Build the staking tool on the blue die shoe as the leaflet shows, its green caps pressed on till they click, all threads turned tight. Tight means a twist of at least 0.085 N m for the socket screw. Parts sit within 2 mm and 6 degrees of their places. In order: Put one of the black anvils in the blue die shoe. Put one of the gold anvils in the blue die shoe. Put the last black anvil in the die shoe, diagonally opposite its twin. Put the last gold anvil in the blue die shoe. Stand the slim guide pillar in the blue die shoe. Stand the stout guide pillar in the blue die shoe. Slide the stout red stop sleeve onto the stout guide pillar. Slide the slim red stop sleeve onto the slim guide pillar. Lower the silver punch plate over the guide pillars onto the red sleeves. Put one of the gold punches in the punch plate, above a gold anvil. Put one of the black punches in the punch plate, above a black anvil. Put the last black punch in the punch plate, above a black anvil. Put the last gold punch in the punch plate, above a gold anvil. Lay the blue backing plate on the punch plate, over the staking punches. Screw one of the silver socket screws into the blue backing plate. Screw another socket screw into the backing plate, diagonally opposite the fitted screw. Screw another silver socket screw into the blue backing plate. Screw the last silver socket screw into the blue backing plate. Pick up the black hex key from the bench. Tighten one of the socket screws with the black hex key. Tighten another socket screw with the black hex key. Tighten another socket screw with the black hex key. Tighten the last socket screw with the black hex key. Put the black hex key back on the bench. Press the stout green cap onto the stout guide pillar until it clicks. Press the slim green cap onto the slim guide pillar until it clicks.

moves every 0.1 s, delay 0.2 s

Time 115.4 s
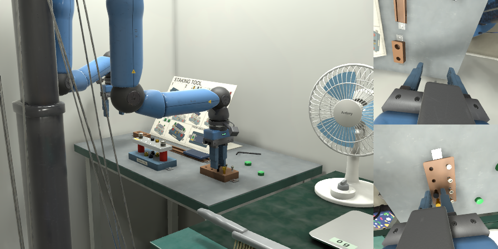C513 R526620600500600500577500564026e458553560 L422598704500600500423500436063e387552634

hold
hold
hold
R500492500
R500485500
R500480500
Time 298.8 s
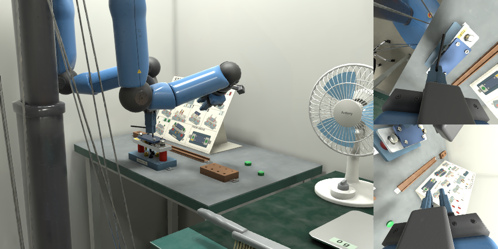C513 R514575642465557574475418552021e463553563 L468599633499600500543501590004e390553645

L499503500500506500500
L499503501500510500500
L499503501500507500500
hold
hold
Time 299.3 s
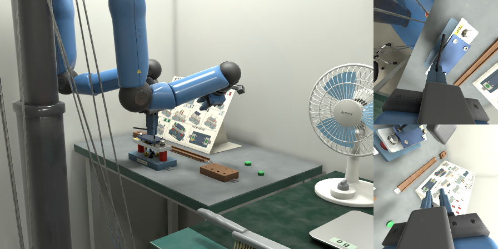C513 R513575642465557574475418552021e463553563 L469601634500600500551500586004e390553645

hold
L500503501501520501500
L501503502501540501500
L502502503500547500500
L502500502500547500500
L503500501500546500500
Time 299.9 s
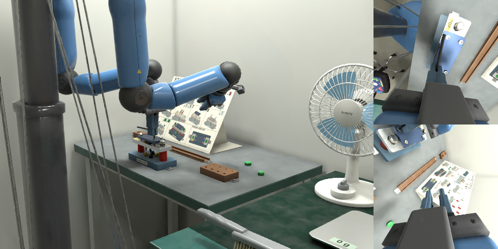C513 R514575642465557574475418552021e463553563 L469601634500600501575500567004e391553645

L503500501500544500500
L502500501500534500500
L501500500500522500500
L501500500500517500500
L499500500500494500500
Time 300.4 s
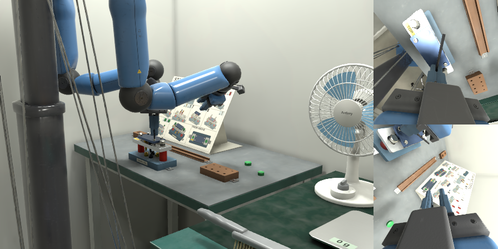C513 R514575642465557574475418552021e463553563 L471601635500600500600500493004e392553645

hold
hold
L500500500
hold
L501500500500506500500
L501500500500517500500
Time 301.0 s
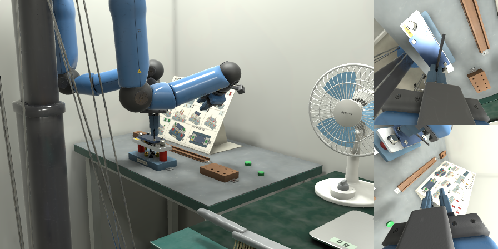C513 R514575642465557574475418552021e463553563 L471601635500600500600500491004e392553645

L501500500499518500500
L501500500500510500500
L500500500500503500500
hold
hold
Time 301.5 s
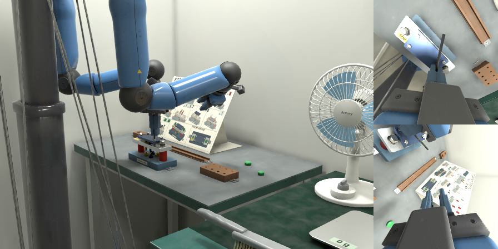C513 R514575642465557574475418552021e463553563 L471601635500600500596500472004e393553645

L501500500500512500500
L501500500500522500500
L501500500500516500500
hold
hold
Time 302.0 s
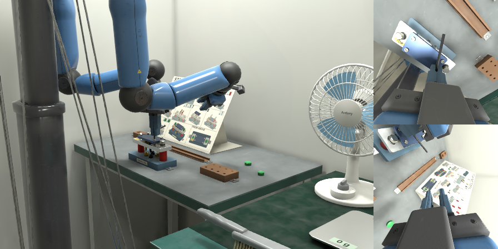C513 R514575642465557574475418552021e463553563 L471601635500600500592500460004e393553645

L501500500500513500500
L501500499500522500500
L501500499500516500500
hold
L500500500
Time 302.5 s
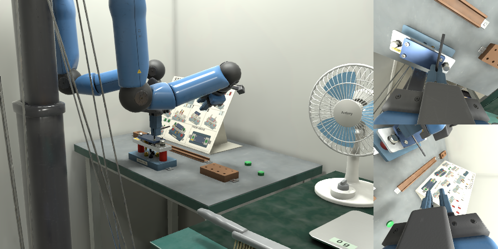C513 R514575642465557574475418552021e463553563 L472601634500600500579500439004e393553645

hold
L500500500500503500500
L500500500500513500500
L501500499500521500500
L501500499500516501500
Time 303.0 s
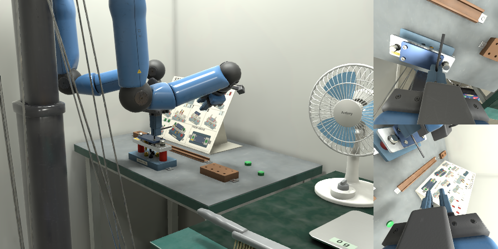C513 R514575642465557574475418552021e463553563 L472601634500600500574500432004e393553645

L500500500
hold
hold
L500500499500520500500
L501500498500539500500
L501500497500545500500
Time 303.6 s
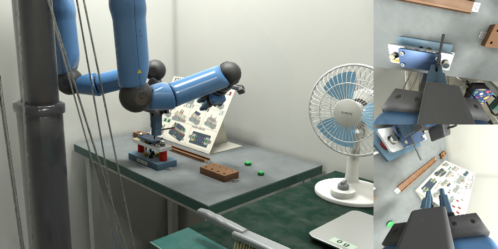C513 R514575642465557574475418552021e463553563 L472601634500600500561500421004e394553645

L500500497500543500500
L500500498500533501500
L500500498500522501500
L500500499500517501500
L500500500500499500500
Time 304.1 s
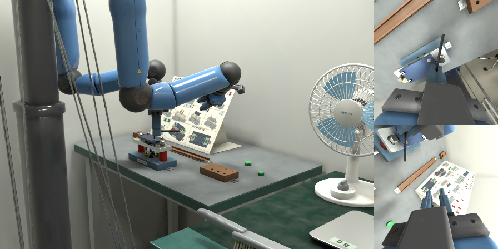C513 R514575642465557574475418552021e463553563 L473601633500600500495500400004e394553645

L500500501500492500500
hold
hold
hold
L500500499500511500500
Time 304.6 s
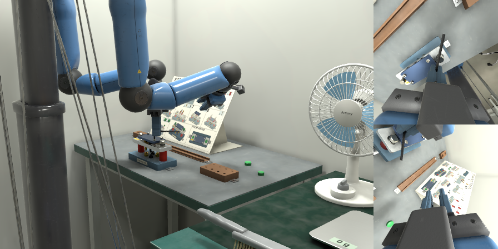C513 R514575642465557574475418552021e463553563 L473601632500600500490500401004e394553645

L500500499501521500500
L500500499501516499500
L500500500500507500500
L500500500
L500500500500500500500
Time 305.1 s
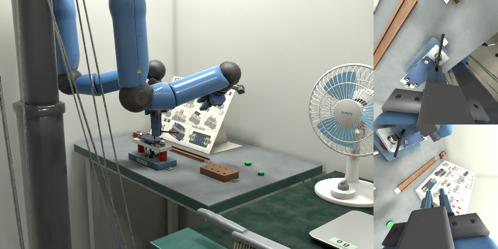C513 R514575642465557574475418552021e463553563 L472601632500600500472500404004e394553645

hold
hold
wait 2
L500500501501494500500
L500500501501488501500
L500498501501489501500
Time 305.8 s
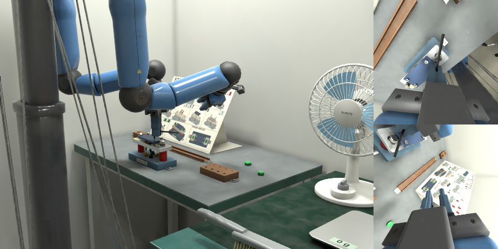C513 R514575642465557574475418552021e463553563 L472601632501600500472500404004e394553645

L500497501500493500500
L500495500500498499500
L500495500500502500500
L500497500500503500500
hold
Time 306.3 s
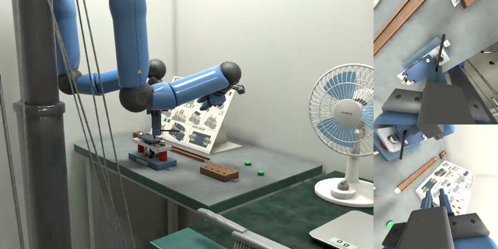C513 R514575642465557574475418552021e463553563 L473600632500600501486501401004e394553644

hold
L498497503500478500500
L496495506500456500500
L493495509500449500500
L490496512500449500500
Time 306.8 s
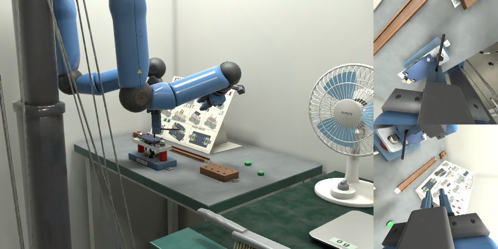C513 R514575642465557574475418552021e463553563 L473599633500600501488501401004e394553645

L488496514500449500500
L486497515500449500500
L483497515500448500500
L483497515500448500500
L482498515500449500500
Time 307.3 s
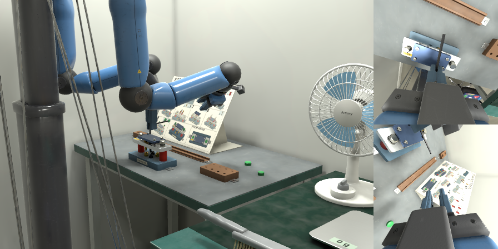C513 R514575642465557574475418552021e463553563 L467597640500600500581500442004e389553645

L482498514500449501500
L483498513500449501500
L485499511500449500500
L487500509501448500500
L489500507501448500500
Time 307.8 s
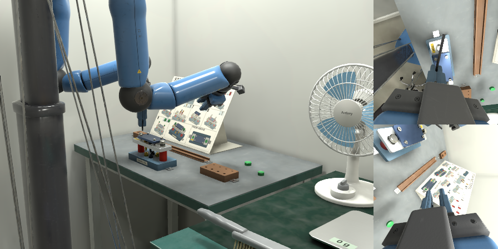C513 R514575642465557574475418552021e463553563 L458596647499600499596501526004e379552644

L491501503500449500500
L494501501500452500500
L497501500500470500500
hold
hold
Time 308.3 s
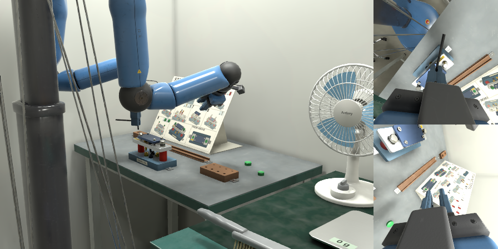C513 R514575642465557574475418552021e463553563 L452596651500600499524501597004e373551643

hold
L506501503
L512503506500500501500
L516504507
L518505508501500500500
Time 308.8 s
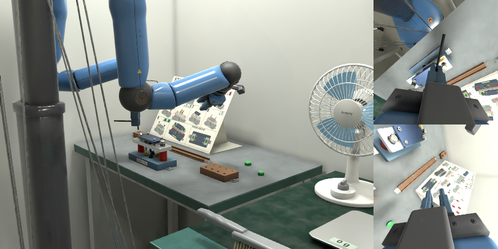C513 R514575642465557574475418552021e463553563 L452596651500600499515501599004e374551643

L515506507
L510507505
L505506503
L501506501500501500500
L500503500500506500500
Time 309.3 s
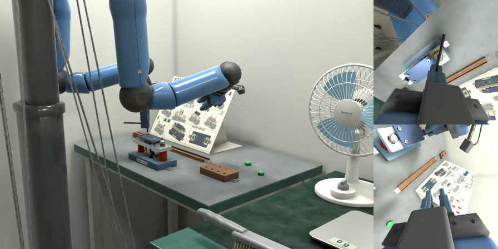C513 R514575642465557574476418552021e463553563 L460600655499600500515500599004e383552643

L500502500500510500500
L500502500500507500500
hold
hold
hold
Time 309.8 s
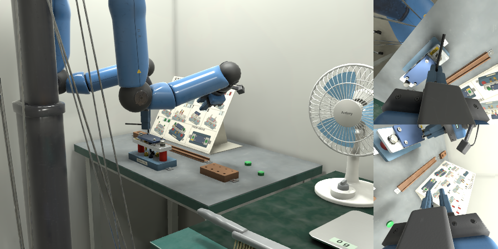C513 R513575642465557574475418552021e463553563 L461601655500600500525500597004e383552643

L501502501500520500500
L502502503500540500500
L502502503500546500500
L503502502500547500500
L503502502500547500500
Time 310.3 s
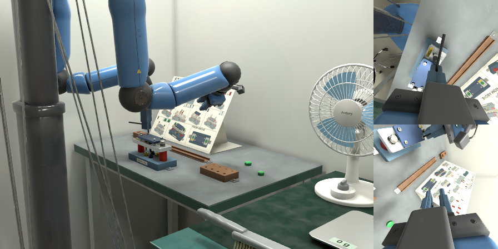C513 R513575642465557574475418552021e463553563 L461601656500600500552500585004e383553643

L504502501500547500500
L504502501500547500500
L504502500500547500500
L504502500500547500500
L504502499500547499500
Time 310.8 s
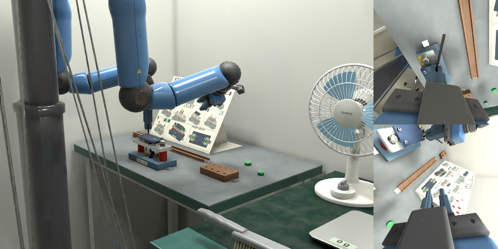C513 R513575642465557574475418552021e463553563 L463601657500600500600500505004e385553643

L504502498500547499500
L504502498500547499500
L503502497500547500500
L503502497500547500500
L502500497500546500500
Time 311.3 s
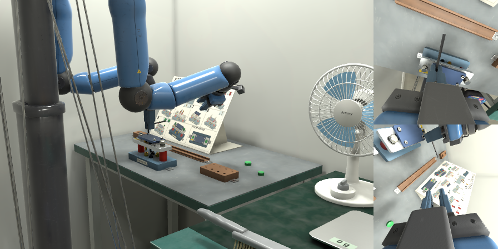C513 R514575642465557574475418552021e463553563 L464601656500600500567500426004e386553644

L502500496500547499500
L501500496500547499500
L500500496500545499500
L500500497500534500500
L500500501500491500500
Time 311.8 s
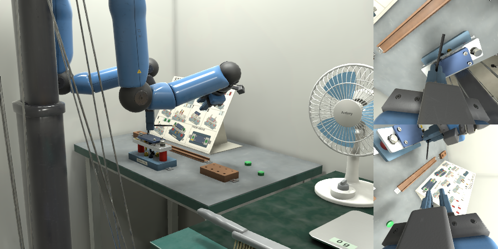C513 R514575642465557574475418552021e463553563 L465601654501600500486500401004e386553644

hold
hold
hold
hold
L500500499500511501500
L500500498500521501500
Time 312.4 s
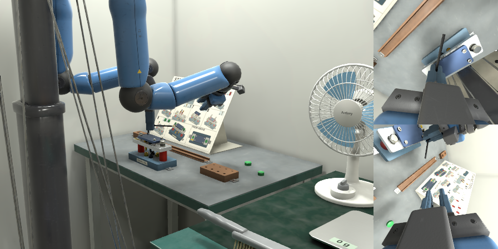C513 R514575642465557574475418552021e463553563 L465601654501600500485500401004e386553644

L500500499500516500500
hold
hold
L500500500500495501500
L500500501500490501500
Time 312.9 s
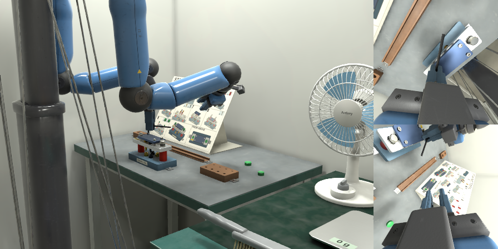C513 R514575642465557574475418552021e463553563 L465601654500600500466500406004e386553644

L500499501500490500500
L500497500500494500500
L500495500501499500500
L500495500501503500500
hold
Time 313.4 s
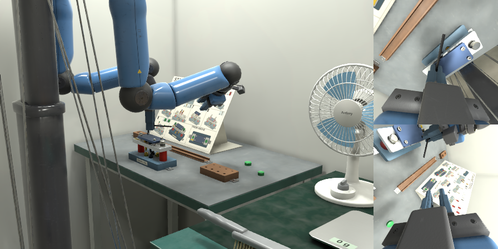C513 R514575642465557574475418552021e463553563 L465601654499600500478500402004e387553644

L500499500
hold
hold
L500497499499479500500
L501495498499459500500
L501495495500453500500
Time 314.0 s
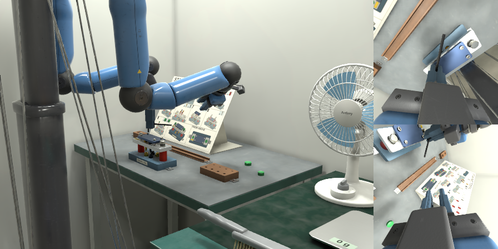C513 R514575642465557574475418552021e463553563 L465599654499600501476500403004e387553644

L501496491500452500500
L501496488500452500500
L500496485500452500500
L500497483500452500500
L500498482499452500500
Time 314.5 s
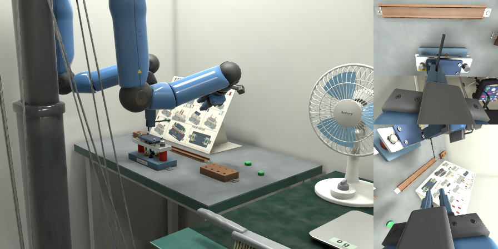C513 R514575642465557574475418552021e463553563 L466597651500600500557500418004e388553644

L501497481499452500500
L500497480500452500500
L500498480500452500500
L500499481499452500500
L499500482499451500500
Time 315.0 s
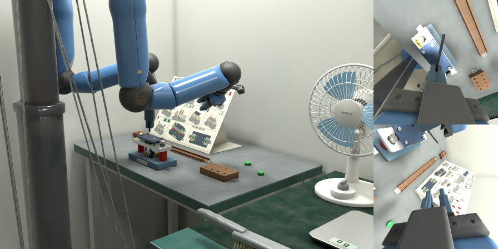C513 R514575642465557574475418552021e463553563 L466596641500600500600500496004e388553645

L499500485500451500500
L499501488500452500500
L499501491500455500500
L499501496500472500500
L500500499500490500500
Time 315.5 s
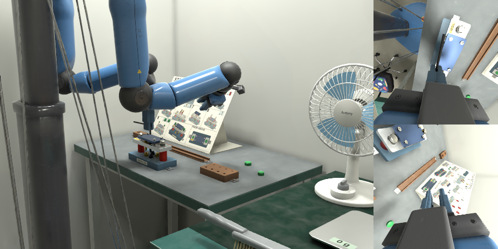C513 R514575642465557574475418552021e463553563 L465596632500600500570500571004e388553646

hold
hold
hold
L505501505
L511503511
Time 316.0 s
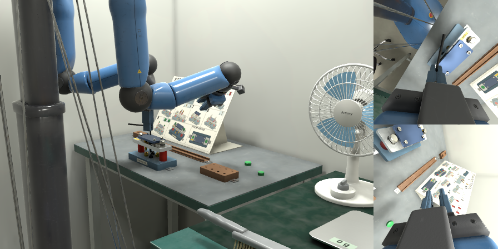C513 R514575642465557574475418552021e463553563 L465596630500600500542500591004e388553646

L515505514
L517505514
L515506513
L512507510
L506507506
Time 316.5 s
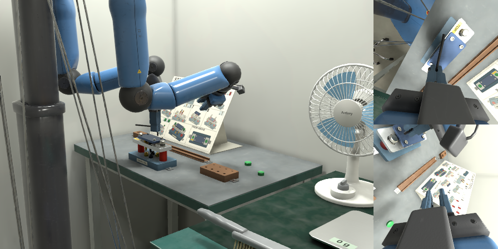C513 R514575642465557574475418552021e463553563 L471598636500600500542500591004e393553645

L502506502500501500500
L500503500500506500500
L499503501501510500500
L499503501500507500500
L499503501500503501500
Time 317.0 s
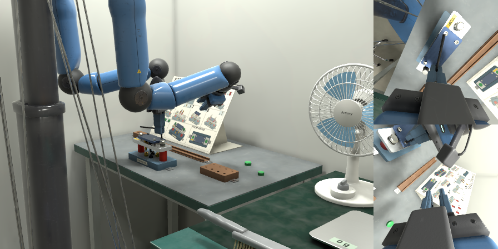C513 R514575642465557574475418552021e463553563 L475601639500600500546500589004e396553645

hold
hold
L500503501500519500500
L501503502500539500500
L502503503501546500500
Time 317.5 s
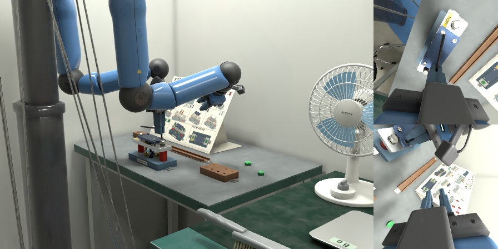C513 R514575641465557574475418552021e463553563 L475601639500600500552500585004e396553645

L502503502501546500500
L503503502500546500500
L503503501500546501500
L503502500501546500500
L502502500501545500500
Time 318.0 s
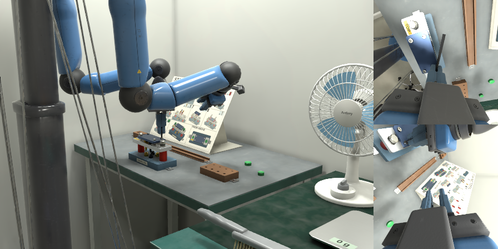C513 R514575642465557574475418552021e463553563 L476601640500600499599500513004e397553644

L502502500500534500500
L501502500500522500500
L501501500500516500500
L500500500501515500500
L500500500501516500500
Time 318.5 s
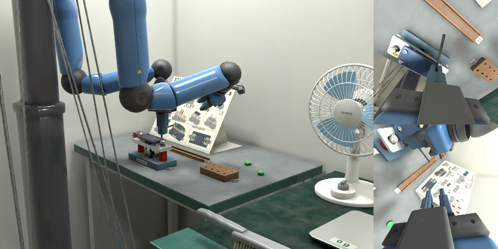C513 R514575642465557574476418552021e463553563 L478601640500600500588500452004e398553644

L500500500500516500500
L500500500500515500500
L500500500500515500500
L500500499500516500500
L500500499500516500500
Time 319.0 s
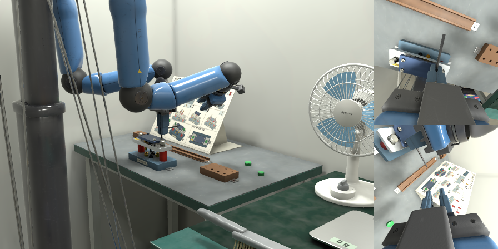C513 R514575642465557574475418552021e463553563 L478601639500600500572500431004e399553644

L500500499500516501500
L500500499500518501500
L500500498500528500500
L500500498500540500500
L500500497500546500500
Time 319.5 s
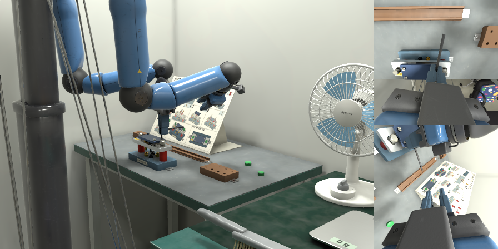C513 R514575642465557574475418552021e463553563 L479601639500600500548500412004e399553644

L500500497500545500500
L499500498500534500500
L500500501500485500500
hold
hold
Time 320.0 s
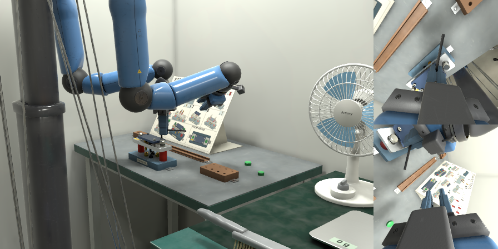C513 R514575642465557574475418552021e463553563 L479601637501600500477500403004e400553644

hold
hold
L500500500500512500500
L500500499501522500500
L500500499501515500500
L500500500500505500500
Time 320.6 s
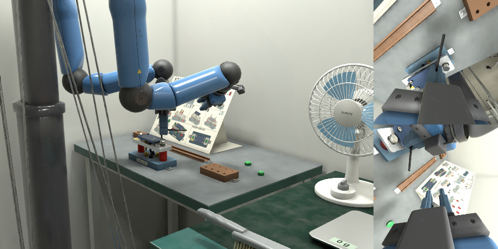C513 R514575642465557574475418552021e463553563 L479601637500600500488500401004e400553644

hold
hold
L499500499501512500500
L499500499501522500500
L499500499500516500500
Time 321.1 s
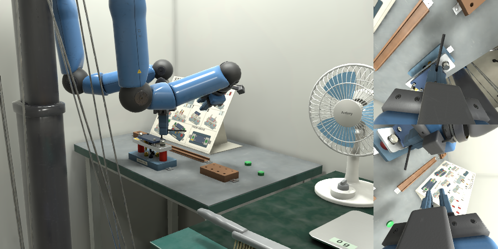C513 R514575642465557574475418552021e463553563 L479601637500600500477500403004e400553644

L500500500500506501500
hold
L500500500501502500500
hold
L500500500500501500500
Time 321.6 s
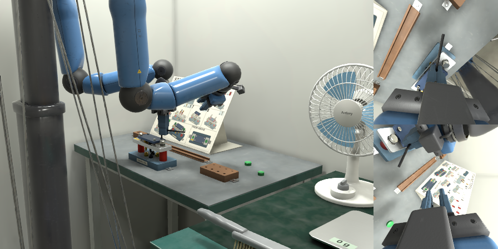C513 R514575642465557574475418552021e463553563 L479601637500600500461500408004e400553644

L500500501500495500500
L500500501501489500500
L500498501501489501500
L500497501500494501500
L500496501499499500500
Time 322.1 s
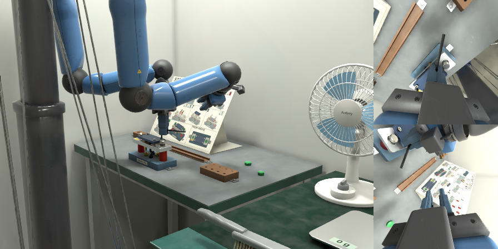C513 R514575642465557574475418552021e463553563 L479601637500600501470501405004e400553644

L500495500500503499500
hold
hold
L500499500
hold
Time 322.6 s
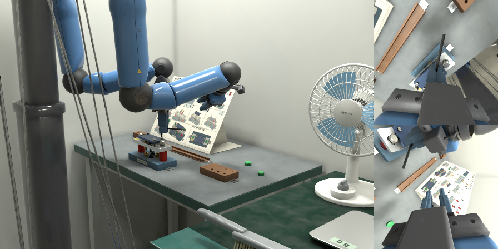C513 R514575642465557574475418552021e463553563 L479600637500600501470501405004e400553644

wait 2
L501490501
L502481502498498500500
L507480505492491500500
L513484508485483499500
L518491511479478499500
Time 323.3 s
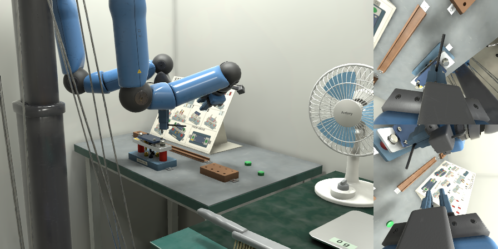C513 R514575642465557574475418552021e463553563 L479595638500600499471499404004e401553644

R500501501500500500503 L521496513477475498500
R498503505 L522497515476474498500
R495507510500500500506 L522498515476474498500
R492512515 L521498514479476498500
R490515518 L517498511483481498500
